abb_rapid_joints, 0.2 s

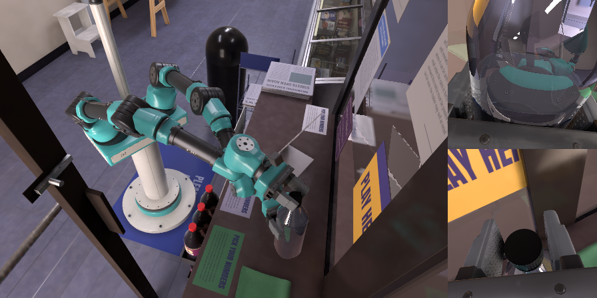R joints -16 63 45 -113 14 -83, 985 -2 1204, 97 12 -19, 12 -99 -1, 44. L joints -15 73 44 -18 -25 -6, 1001 -3 1060, 92 -37 9, -37 -93 -6, 79. Camera 1132 -396 1801, -49 46 -74, 67 74 1
T_ROB_R: MoveAbsJ [-16.0,63.4,45.3,-112.9,13.9,-83.1], vmax, fine, tool0;
T_ROB_R: g_MoveTo 44.3;
T_ROB_L: MoveAbsJ [-14.9,73.2,43.8,-17.7,-25.5,-6.3], vmax, fine, tool0;
T_ROB_L: g_MoveTo 79.1;

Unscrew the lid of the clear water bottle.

T_ROB_R: MoveAbsJ [-20.0,68.4,37.3,-99.5,31.2,-91.7], vmax, fine, tool0;
T_ROB_R: g_MoveTo 4.3;
T_ROB_L: MoveAbsJ [-14.9,73.2,43.7,-17.8,-25.7,-6.4], vmax, fine, tool0;
T_ROB_L: g_MoveTo 69.6;
